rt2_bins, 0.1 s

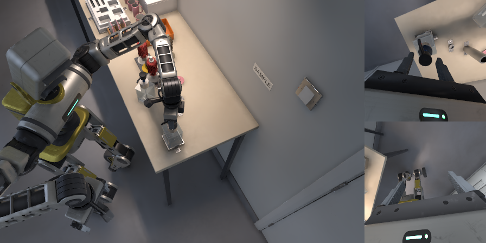R 365 -289 297, 0 0 -100, 0 -100 0, 110. L 450 127 199, 0 0 -100, -24 97 0, 56. Base. Camera 657 -370 1120, -16 47 -87, 94 33 1

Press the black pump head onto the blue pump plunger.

0 128 128 128 128 128 128 0 128 128 138 128 128 128 124 128 128 128
